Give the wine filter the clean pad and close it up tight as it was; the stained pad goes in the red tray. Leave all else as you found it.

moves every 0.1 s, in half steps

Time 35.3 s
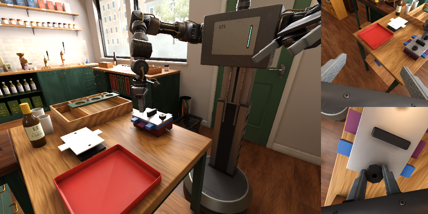C522 R474574424500600500491500400031e472469474 L567505347420558487500522598110e677483336

hold
hold
R502500500500502500510
R502500500500504500500
R502500500500512500500
R500498500500526500500
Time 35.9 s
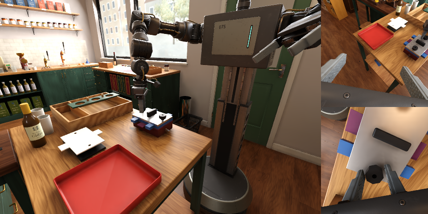C522 R474574424500600500490500401041e472469474 L567505347420558487500522598110e677483336

R500500500500562500500
R500500500500598500500
R500500502500618500500
R498500502500624500500
R500500500500622500500e495518508
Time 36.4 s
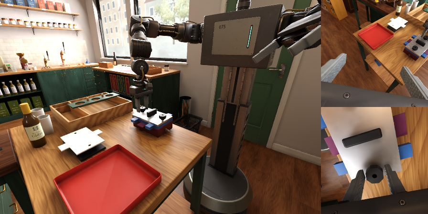C522 R474574424500600500424500435041e470474476 L567505347420558487500522598110e677483336

R500500500500624500500
R500500498500624500500
R500500502500624500500
R500500502500622500500
R500500500500622500500
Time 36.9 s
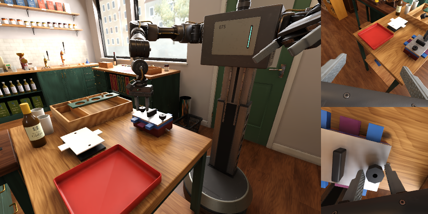C522 R474574424500600500406500533041e469479479 L567505347420558487500522598110e677483336

R500500500500622500500e498508502
R500500500500624500500e498502500
R500498500500622500500e498498500
R502500500500624500500e500498500
R500500500500624500500
